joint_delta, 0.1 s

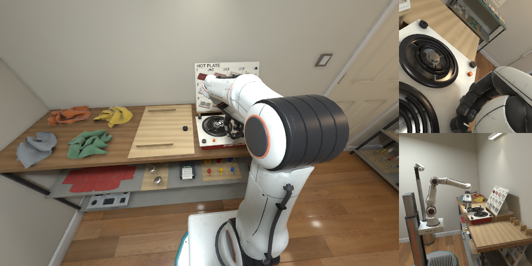R joints -6 8 104 -67 103 76, 511 -83 105, -14 2 -99, -12 -99 0, 25, tips 22 43 177, 33 89 178, 9 88 177, -14 61 79, -31 59 72. Torso joints 432. Base. Head -5 45. Camera 22 149 621, 70 -6 -71, -9 -100 0

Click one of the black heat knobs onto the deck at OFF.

R499502506504491510485t501515496i499493498m500495498r500500500l501500500 E500499
